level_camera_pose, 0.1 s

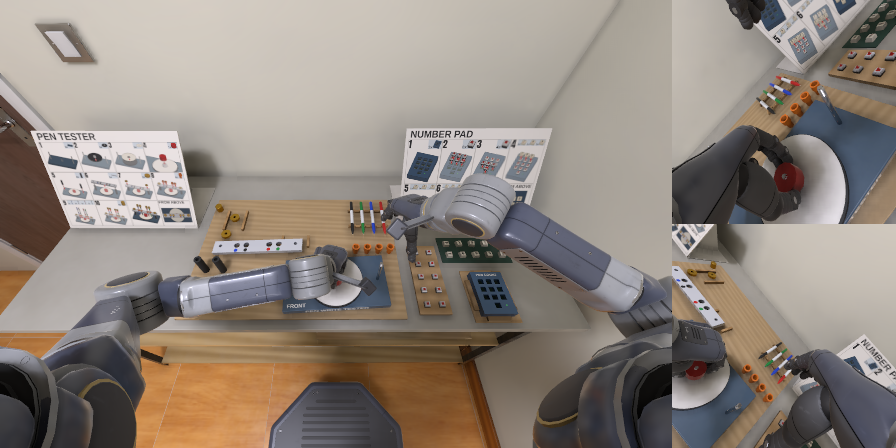R 138 462 330, 0 100 0, -34 0 94, 96, tips 15 -12 123, 21 106 124, 4 106 125, -13 107 122, -28 104 102. L 0 613 308, 0 100 0, -28 0 -96, 33, tips 15 -21 125, 24 -68 126, 6 -70 126, -10 -40 66, -21 -39 59. Base. Head 0 52. Camera 673, 0 79 62, 100 0 0
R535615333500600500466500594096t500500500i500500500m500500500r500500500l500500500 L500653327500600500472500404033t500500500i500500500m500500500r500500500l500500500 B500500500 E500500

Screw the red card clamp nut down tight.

L500653327500600500472500404016t502480495i499508498m500508497r500499498l500499498
